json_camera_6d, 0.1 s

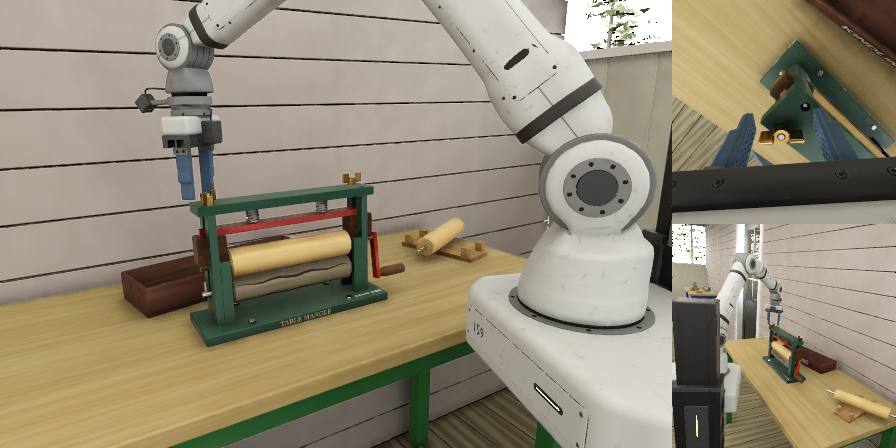R -233 -59 785, 2 97 24, 22 -24 95, 56. Base. Camera 390, -2 -97 -24
{"arm": {"position": [-0.233, -0.059, 0.785], "rotation": [-0.976, -0.031, 0.214, 0.216, -0.237, 0.947], "gripper": 0.056}, "base": [0.000, 0.000, 0.000]}

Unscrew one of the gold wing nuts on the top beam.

{"arm": {"position": [-0.231, -0.066, 0.802], "rotation": [-0.975, -0.036, 0.218, 0.220, -0.240, 0.946], "gripper": 0.056}, "base": [0.000, 0.000, 0.000]}
